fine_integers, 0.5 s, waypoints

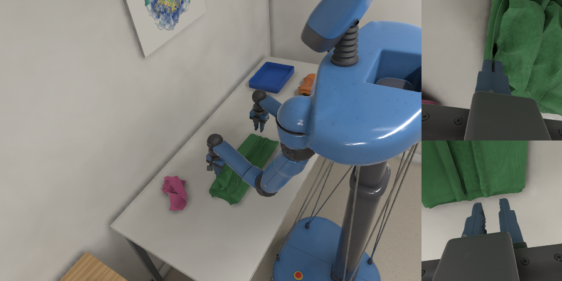R 495 -275 876, 7 0 -100, 100 1 7, 22. L 548 87 863, 10 0 -99, -99 -1 -10, 2. Base. Camera -175 901 2086, 49 -55 -68, -83 -54 -16
49544,-27458,87631,21778,21994,724,2207,54783,8653,86315,-21846,21538,-1141,222,0,0,0

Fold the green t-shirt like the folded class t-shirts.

49567,-27461,87622,21777,21993,723,2306,50421,8434,89313,-21286,20983,-2262,14,-8,41,4
